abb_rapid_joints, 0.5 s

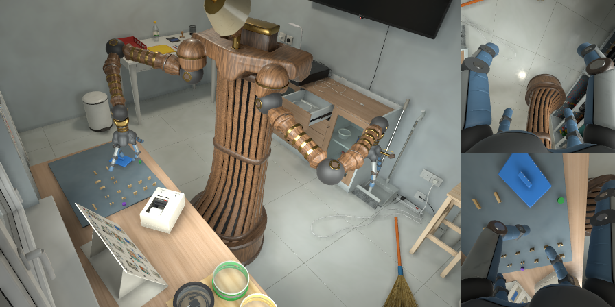R joints 75 100 -116 131 80 -64 -49, 471 -379 131, 0 0 -100, -24 97 0, 54, tips 0 -36 179, 141 0 162, 0 37 179, -142 0 161. L joints 62 76 87 115 -79 -99 53, -153 714 211, 0 -1 -100, 66 75 0, 195, tips 0 110 179, 110 0 179, 0 -110 179, -110 0 179. Torso joints 345. Base. Camera 1322 836 1279, -66 -42 -62, -58 82 6
T_ROB_R: MoveAbsJ [75.5,99.9,-116.0,130.9,80.5,-63.7,-48.5], vmax, fine, tool0;
T_ROB_R: g_MoveTo 53.8;
T_ROB_R: Set_thumb [0.0,-36.2,178.7];
T_ROB_R: Set_index [140.7,0.2,162.2];
T_ROB_R: Set_middle [-0.3,37.2,178.6];
T_ROB_R: Set_ring [-142.3,-0.1,160.8];
T_ROB_L: MoveAbsJ [61.8,76.0,86.5,115.3,-79.0,-99.2,52.9], vmax, fine, tool0;
T_ROB_L: g_MoveTo 195.4;
T_ROB_L: Set_thumb [0.0,109.7,178.9];
T_ROB_L: Set_index [109.8,0.0,178.8];
T_ROB_L: Set_middle [0.0,-109.8,178.8];
T_ROB_L: Set_ring [-109.8,0.0,178.8];
Set_torso [344.6];
Set_base [0.0,0.0,0.0];

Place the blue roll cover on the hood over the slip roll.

T_ROB_R: MoveAbsJ [86.9,99.0,-121.5,125.0,78.7,-59.3,-63.4], vmax, fine, tool0;
T_ROB_R: g_MoveTo 48.2;
T_ROB_R: Set_thumb [0.0,-33.7,179.1];
T_ROB_R: Set_index [145.5,0.2,157.5];
T_ROB_R: Set_middle [-0.3,33.9,179.2];
T_ROB_R: Set_ring [-146.1,-0.1,157.5];
T_ROB_L: MoveAbsJ [61.6,76.0,86.5,115.4,-78.9,-99.1,53.0], vmax, fine, tool0;
Set_base [0.1,-0.1,0.0];
